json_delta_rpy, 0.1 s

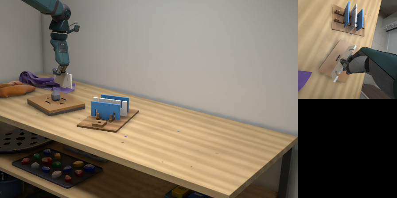R 606 15 133, 15 54 -83, -43 -72 -55, 0, tips 41 59 113, 20 45 118, 5 41 112. Base. Camera -718 -1240 602, 81 50 -30, 54 -84 3

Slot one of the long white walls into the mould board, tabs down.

{"arm": {"position": {"x": -0.6, "y": -0.4, "z": -1.1}}}
